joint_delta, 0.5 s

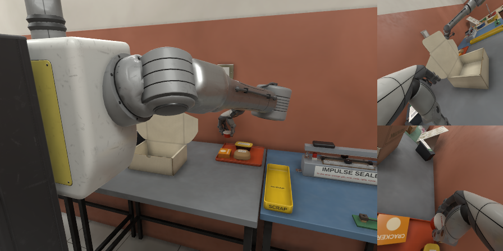R joints 65 44 -63 69 88 -44 -35, 826 -208 892, 23 -6 -97, 46 88 5, 35, tips 15 26 133, 25 76 135, 7 78 136, -11 71 131. L joints 4 71 -14 134 66 -42 4, 522 296 949, 22 -21 -95, -68 66 -30, 104, tips 9 10 133, 25 -112 135, 6 -113 135, -12 -114 131. Torso joints 723. Base. Camera -300 -426 1265, 90 34 -28, 35 -94 -2

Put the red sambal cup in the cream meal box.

R482566476630473521566485t499509498i499495499m500495499r500500500 L498500501502498500502499t500500500i500500500m500500500r500500500 B500500500
